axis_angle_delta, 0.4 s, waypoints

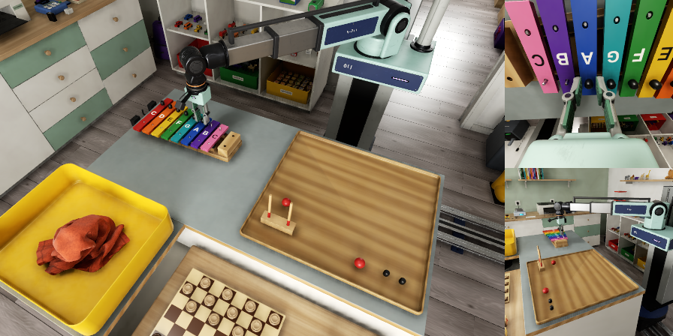R 631 -462 68, 0 0 -100, -3 -100 0, 24. Camera 1326 92 812, -58 -29 -76, -45 89 0

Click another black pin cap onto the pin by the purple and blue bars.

position: 0.2 0.7 2.0; rotation: 0.02 -0.80 0.60 0.5
